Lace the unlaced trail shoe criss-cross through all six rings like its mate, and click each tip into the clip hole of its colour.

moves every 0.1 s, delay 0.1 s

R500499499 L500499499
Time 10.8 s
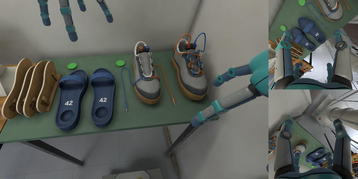C552 R540547279499600500401499489126t500427623i572500623m500572623r428500623e550426304 L465535334500600499599500512126t500573623i573500623m500427623r427500623e406478293 E494552

Ri502500499r498500499
Ri509500496r491500496
Ri512500494r488500494
Ri519500488r481500488 L500498499
Ri515500490r485500490
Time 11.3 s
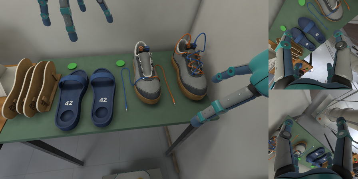C552 R540547279499600500401499489126t500427623i581500619m500572623r419500619e550426304 L464535334500600499599500512126t500573623i573500623m500427623r427500623e406478293 E494552

Ri511500492r489500492
Ri506500495r494500495
hold
Rt500501500i502500498m500499500r498500498
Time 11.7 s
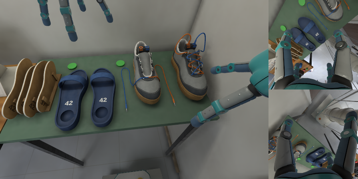C552 R540547279499600500401499489126t500427623i595500610m500572623r405500610e550426304 L464535334500600499599500512126t500573623i573500623m500427623r427500623e406478293 E494552

R500497499t500509500m500491500
R500495499t500512500m500488500
Rt500511500m500489500
Rt500508499m500490499
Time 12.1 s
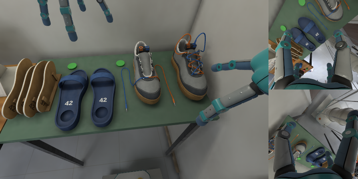C552 R540546279499600500401499489112t500437624i596500608m500562624r404500608e550425304 L464535334500600499599500512126t500573623i573500623m500427623r427500623e406478293 E494552

Rt500506500m500490500
Rt500505500m500489500
Rt500506500m500488500
Rt500507500m500489498
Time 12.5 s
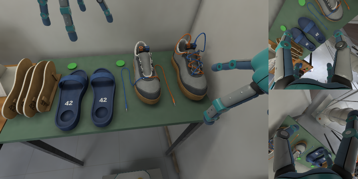C552 R540546279499600500401499489092t500445623i596500608m500551623r404500608e550425303 L464535334500600499599500512126t500573623i573500623m500427623r427500623e406478293 E494552

Rt500508500m500489495
Rt500508500m500488491 B500500501
Rt500508499m500487490 B500500506
Rt500507497m500489493 B500500514
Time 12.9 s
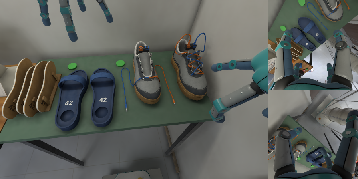C552 R540546279499600500401499489068t500455623i596500608m500535617r404500608e550425303 L464535334500600499599500512126t500573623i573500623m500427623r427500623e406478293 E494552

Rt500509493m500489496 B500500524
Rt500511490m500490498e481495492 B500501533
Rt500512491m500487499 B500502541
R499499500t500509494m500494499 L498499499 B500503547
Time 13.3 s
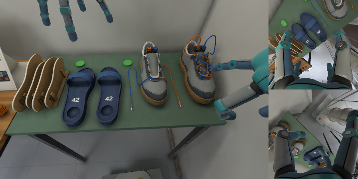C552 R540546279499600500401499488043t500467615i596500608m500523611r404500608e548424302 L464535334500600499599500512126t500573623i573500623m500427623r427500623e407478294 E494552

Rt500507498m500495500 B500505555
R500499501t500505500m500496500 B500506562
Rt500505500 B500508567
Rt500506500 L499499499 B500510570
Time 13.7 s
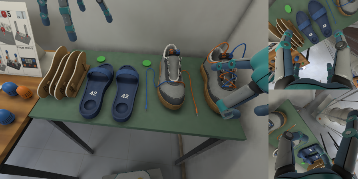C552 R540546279499600500401499488027t500476612i596500608m500516611r404500608e547423300 L464535334500600499599500512126t500573623i573500623m500427623r427500623e407478295 E494552

Rt500506500 B501513573
Rt500505500 L500499500 B501515578
Rt500505500 B501518579
Rt500501498m500497498 B502520580
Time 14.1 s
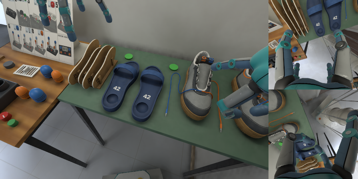C552 R540546279499600500401499488018t500482612i596500608m500514611r404500608e547423300 L464535334500600499599500512126t500573623i573500623m500427623r427500623e407478295 E494552

Rt500501500m500499500 B504523581
Rt500502500m500501500 L499499500 B504526576
R499499501m500501501 B504528568
B504530562
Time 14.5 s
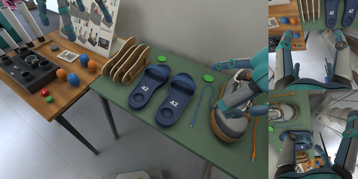C552 R540546279499600500401499488015t500485611i596500608m500514611r404500608e547423300 L464535334500600499599500512126t500573623i573500623m500427623r427500623e407478295 E494552

B504533559
B503536552
B502538544
B501540541
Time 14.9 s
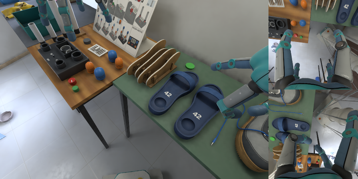C552 R540546279499600500401499488015t500486611i596500608m500514611r404500608e547423300 L464535334500600499599500512126t500573623i573500623m500427623r427500623e407478294 E494552

B501542536
B501544529
R499499500 B501545520
L501499501 B500547508
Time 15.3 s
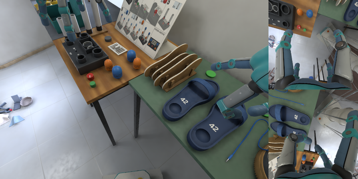C552 R540546279499600500401499488015t500486611i596500608m500514611r404500608e546423300 L464535334500600499599500512126t500573623i573500623m500427623r427500623e406478294 E494552

B499548501
B499548499
B506548493
R499499499 B520547479
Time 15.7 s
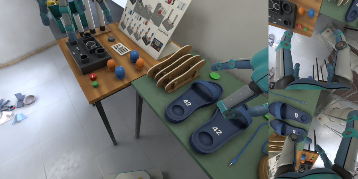C552 R540546279499600500401499488015t500486611i596500608m500514611r404500608e545423301 L464535334500600500599500512126t500573623i573500623m500427623r427500623e406478293 E494552

R500500503 B535546455
R502501506 L502502507 B545544437
B550543428
R501499498499500499500 B549540426
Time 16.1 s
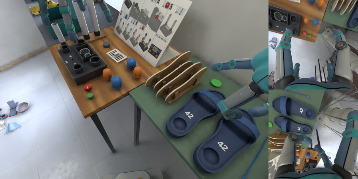C552 R540546279499600499401499489015t500486611i596500608m500514611r404500608e544423299 L464535334500600499599500512126t500573623i573500623m500427623r427500623e405478287 E494552

B544538434
L500498497 B535535443
B521534454
R500498497501500501500 B508533463
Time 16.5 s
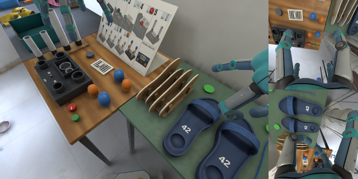C553 R540546278500600498401500489015t500486611i596500608m500514611r404500608e544423299 L465535334500600499599500512126t500573623i573500623m500427623r427500623e406478290 E494552

B501532465
R501498496 B498530477
B499528479
B499528465
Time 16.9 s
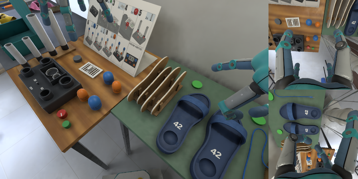C552 R540546279499600499401499488015t500486611i596500608m500514611r404500608e544423302 L465535334500600500599500512126t500573623i573500623m500427623r427500623e405478293 E494552

B499527448
R503499498 B499525445
B499522445
R499499499500500499500 L499499500 B499520434
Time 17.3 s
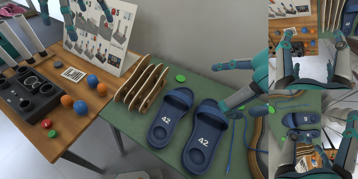C552 R540546279499600499401499488015t500486611i596500608m500514611r404500608e543423303 L464535335500600500599500512126t500573623i573500623m500427623r427500623e404478291 E494552

R500499500 B499519426
B500516422
B500514424
B501511425
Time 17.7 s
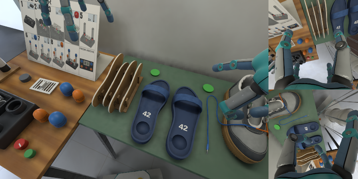C552 R540546279500600499401500489015t500486611i596500608m500514611r404500608e542423303 L465535335500600499599500512126t500573623i573500623m500427623r427500623e404478291 E494552

B502508425
B502506426
R501500500 B503504428
B503502436
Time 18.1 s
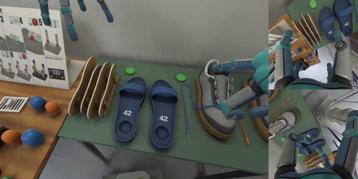C552 R541546279500600499401500489015t500486611i596500608m500514611r404500608e543423302 L465535335500600499599500512126t500573623i573500623m500427623r427500623e405478290 E494552

L500499500 B503499444
B503497453
B502496463
R500498501 L499499500 B502494474
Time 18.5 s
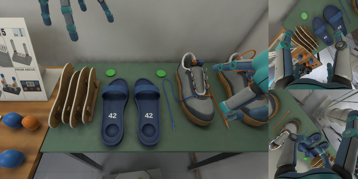C552 R541546279500600499401500488015t500486611i596500608m500514611r404500608e544424302 L465535335500600499599500512126t500573623i573500623m500427623r427500623e406478292 E494552

R499498500 B501493484
R498498499501500501500e520505509
L499498498
hold
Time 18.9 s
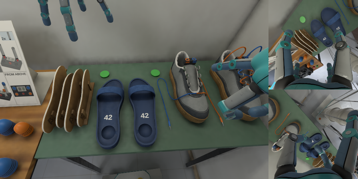C552 R540546279499600500401499489015t500486611i596500608m500514611r404500608e548424302 L465535334500600499599500512126t500573623i573500623m500427623r427500623e406478293 E494552

hold
L499499499
hold
hold
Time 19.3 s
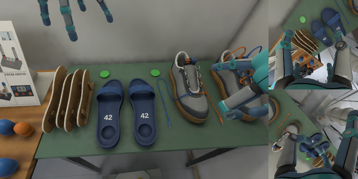C552 R540546279499600500401499489015t500486611i596500608m500514611r404500608e550425303 L465535334500600499599500512126t500573623i573500623m500427623r427500623e406478293 E494552

hold
hold
B500500500 E499500
E486496
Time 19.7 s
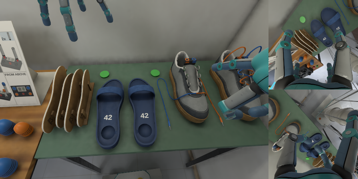C552 R540546279499600500401499489015t500486611i596500608m500514611r404500608e550425303 L464535334500600499599500512126t500573623i573500623m500427623r427500623e406478293 E494552

E459489
E428480
E406475
E403474
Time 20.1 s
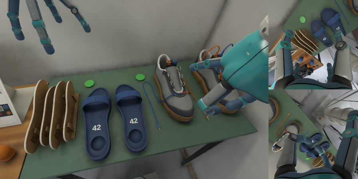C549 R532547285499600500405499470015t500486611i596500608m500514611r404500608e536425311 L447536326500600499595500530126t500573623i573500623m500427623r427500623e397479273 E483549

E422479
hold
hold
hold
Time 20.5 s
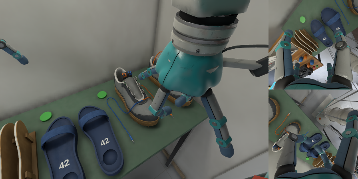C544 R515548292499600500419499442015t500486611i596500608m500514611r404500608e511426318 L422537304500600499581500558126t500573623i573500623m500427623r427500623e391480239 E465545

hold
hold
hold
hold
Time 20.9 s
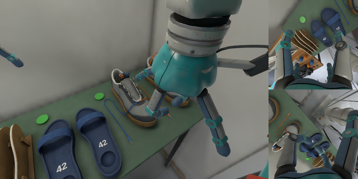C544 R514548292499600500419499441015t500486611i596500608m500514611r404500608e510426318 L421537303500600499580500559126t500573623i573500623m500427623r427500623e391480238 E464544

R500499499
R496500499501500501500
R488502500501499503500e502506506
R478504501502499506500e505511512
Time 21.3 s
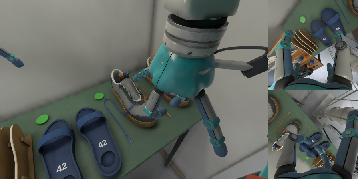C544 R513548292498600500420499441015t500486611i596500608m500514611r404500608e510427318 L421537303500600499580500559126t500573623i573500623m500427623r427500623e391480238 E464544

R468504502504500508500e505515514
R461504503506501509500e506519517
R456502505507502509500e509524520
R455499509507504507500e511527520
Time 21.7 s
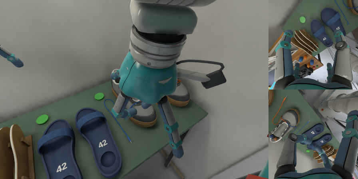C544 R497550293486599507420493441015t500486611i596500608m500514611r404500608e512433324 L421537303500600499580500559126t500573623i573500623m500427623r427500623e391480238 E464544

R456495514508506505500e514530522
R462493518508508502500e516533522
R470490521506511498500e519536521
R480488523503512493500e523536521
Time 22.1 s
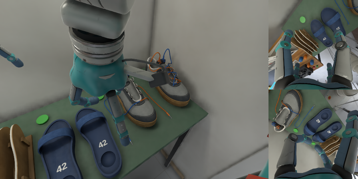C544 R479548300483597520414495449015t500486611i596500608m500514611r404500608e517445332 L421537303500600499580500559126t500573623i573500623m500427623r427500623e391480238 E464544

R491486525500511489500e524535518
R501486524496510486500e524533515
R509486522492509484500e524532512
R514486519488508484500e524527510
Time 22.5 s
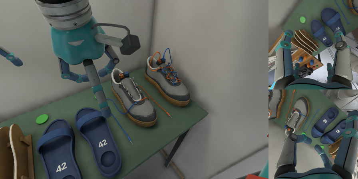C544 R477543311504598518407510464015t500486611i596500608m500514611r404500608e527460340 L421536303500600499580500559126t500573623i573500623m500427623r427500623e391480238 E464544

R518486516486506485500e524524508
R519486513485504488500e523522506
R518487510485503490500e519519504
R515489508487501492500e514516502
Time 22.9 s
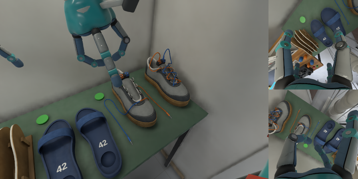C544 R485538318525597495408522468015t500486611i596500608m500514611r404500608e538471344 L421537303500600499580500559126t500573623i573500623m500427623r427500623e391480237 E464544

R511491506491500495500e510511501
R507494503495501497500e507505501
R504497500498501499500
hold
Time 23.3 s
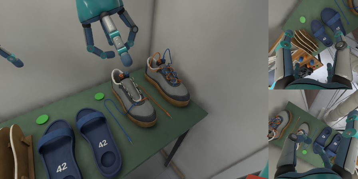C544 R489535320532593483409525466015t500486611i596500608m500514611r404500608e542476345 L421537303500600499580500559126t500573623i573500623m500427623r427500623e391480237 E464544

hold
hold
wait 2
R501498498
R501497498
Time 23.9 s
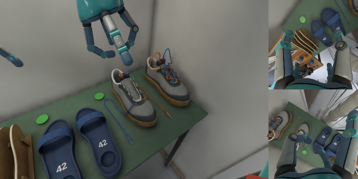C544 R489535320532593483409525466015t500486611i596500608m500514611r404500608e543476345 L421537303500600499580500559126t500573623i573500623m500427623r427500623e391480238 E464544

hold
hold
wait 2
R500500498499498501500
R498502496499496502500e501508499
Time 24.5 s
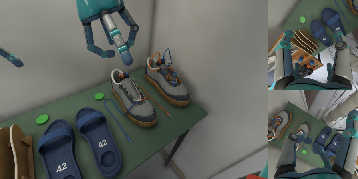C544 R489534320532593483409525466015t500486611i596500608m500514611r404500608e543475345 L421537303500600499580500559126t500573623i573500623m500427623r427500623e391480238 E464544

R496505492498493504500e499516497
R494507489497490506500e500521496
R493508487496488508500e502524495
R491509486496487511500e503529493
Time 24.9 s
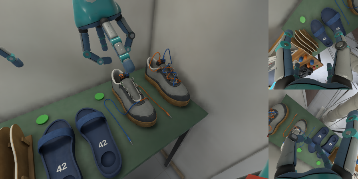C544 R487537316527595483413517455015t500486611i596500608m500514611r404500608e543481344 L421537303500600499580500559126t500573623i573500623m500427623r427500623e391480238 E464544

R489510484496486513500e505534491
R488510484497485515500e506539487
R487508485497485517500e508541484
R487506487497486519500e511544480
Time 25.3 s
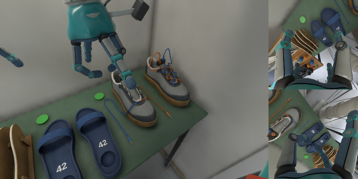C544 R482542310511598482423497436015t500486611i596500608m500514611r404500608e545495340 L421537303500600499580500559126t500573623i573500623m500427623r427500623e391480238 E464544

R488504491499489520500e513546475
R491503497501492520500e515546471
R495502503502494519500e518545467
R501503510504498518500e520543463
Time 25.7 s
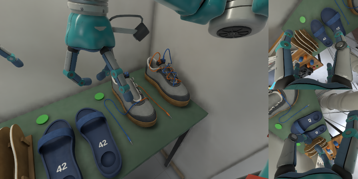C544 R476544308486597481438476425015t500486611i596500608m500514611r404500608e550515330 L421537303500600499580500559126t500573623i573500623m500427623r427500623e391480238 E464544

R508504517506502516500e521540459
R516506522507505512500e522536457
R525509525508507509500e522531455
R535513528509509505500e523528453
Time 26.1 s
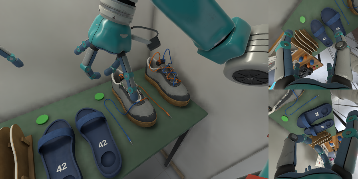C544 R480547317465593490441470425015t500486611i596500608m500514611r404500608e559532313 L421537303500600499580500559126t500573623i573500623m500427623r427500623e391480238 E464544

R543515527509511501500e521523453
R549517524508512498500e520518455
R554518520508512495500e519513456
R557517515507511492500e517509459
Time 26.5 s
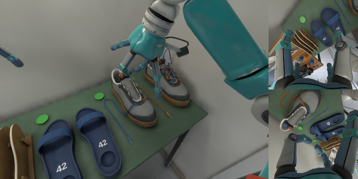C544 R500554329464593507429478433015t500486611i596500608m500514611r404500608e569542293 L421537303500600499580500559126t500573623i573500623m500427623r427500623e391480238 E464544

R556516510505510491500e514506464
R552514506503509491500e512504468
R545511502502508492500e510502473
R536507500502506493500e508501479
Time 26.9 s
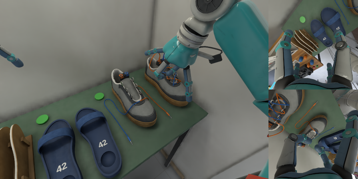C544 R524562333478596517418492443015t500486611i596500608m500514611r404500608e575545277 L421537303500600499580500559126t500573623i573500623m500427623r427500623e391480238 E464544

R526505498501505494500e505501485
R516502498e503500492
R506500499e501500497
hold
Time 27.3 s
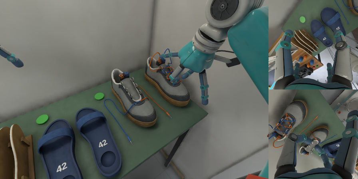C544 R534564333486597519415498447015t500486611i596500608m500514611r404500608e578545270 L421537303500600499580500559126t500573623i573500623m500427623r427500623e391480238 E464544

R500499500
hold
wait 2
R499511504498500497500
R499525507494501495500
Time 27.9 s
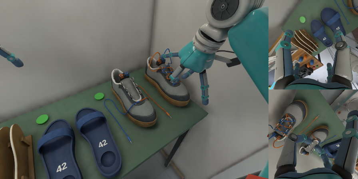C544 R534564333486597519415498447015t500486611i596500608m500514611r404500608e578545270 L421537303500600499580500559126t500573623i573500623m500427623r427500623e391480238 E464544

R499538508491501494500
R499546507490501493500
R499551504490501493500e489501508
R499550503492501494500e488501506
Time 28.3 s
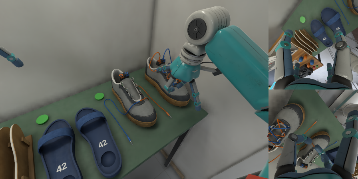C544 R534580335495600508414499449015t500486611i596500608m500514611r404500608e576545274 L421537303500600499580500559126t500573623i573500623m500427623r427500623e391480238 E464544

R499546501
R500539501
R501531500
R500522499
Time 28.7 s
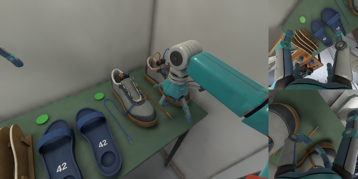C544 R534600336500600500414500449015t500486611i596500608m500514611r404500608e573546275 L421537303500600499580500559126t500573623i573500623m500427623r427500623e391480238 E464544

R500511499500500500500
hold
hold
hold
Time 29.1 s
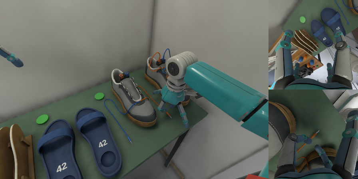C544 R534606336500600500414500449015t500486611i596500608m500514611r404500608e572546275 L421537303500600499580500559126t500573623i573500623m500427623r427500623e391480238 E464544

hold
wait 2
R500505500
R500511501500498500500
R500514501
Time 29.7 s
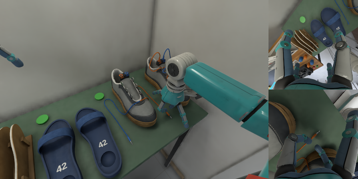C544 R534608336500600500414500449015t500486611i596500608m500514611r404500608e572546276 L421537303500600499580500559126t500573623i573500623m500427623r427500623e391480238 E464544

R500514501500498500500
R500512501
R500510500
hold
